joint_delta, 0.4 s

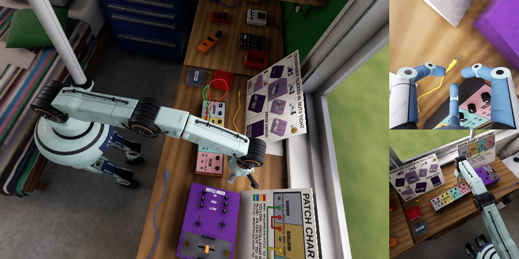R joints 6 63 31 1 78 167, 687 -79 930, 1 0 -100, -99 -12 -1, 33, tips 0 -26 133, 20 12 132, -20 12 132. Torso joints 280. Base. Camera 497 -308 1759, -1 43 -90, 98 17 6

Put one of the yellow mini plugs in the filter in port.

R500498511500488500498t500502499i500500500m500500500
